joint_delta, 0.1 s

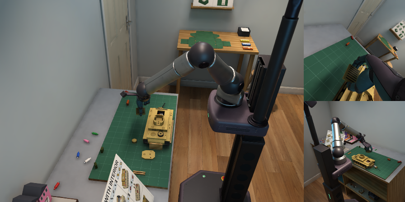R joints -49 49 -44 104 -8 38 99, 521 11 149, 1 0 -100, 23 -97 0, 52, tips 16 14 124, 24 81 125, 6 81 125, -10 42 56, -22 42 51. Torso joints 801. Base. Camera 291 1112 1010, 12 -81 -58, -99 -15 0

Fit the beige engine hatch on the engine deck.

R488466466608492453526485t501510499i500495499m500494499r499499501l500500500 B500500500
